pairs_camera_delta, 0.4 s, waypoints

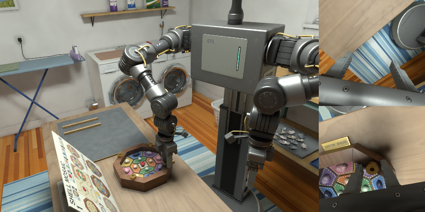R 32 246 1027, 4 89 46, 45 40 -80, 38. L 297 219 748, 2 88 47, 42 -43 80, 80. Base. Camera 763, -5 -89 -46

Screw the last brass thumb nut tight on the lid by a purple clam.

R: position x=-1 y=+0 z=-1 rotation rx=-2.4 ry=-46.0 rz=-23.7 | L: position x=-1 y=-1 z=+0 | base forward=+0 left=+0 turn_left=+0.0
